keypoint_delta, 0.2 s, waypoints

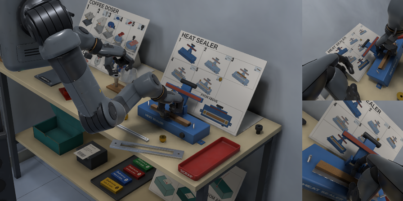R 96 950 1545, 9 99 8, 80 -12 58, 5, tips 17 30 108, 25 60 109, 6 44 66, -13 41 58. L -95 831 1667, 30 95 8, -91 31 -28, 13, tips 18 -26 107, 26 -67 109, 6 -44 75, -13 -40 67. Base. Camera 1001, 1 50 87, 100 -2 0

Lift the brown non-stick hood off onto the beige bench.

R500477499505499504497501498t502509496i500493497m500501498r500501499 L499500500505499501497502499t500500500i499499499m500500500r500500499 B500500500
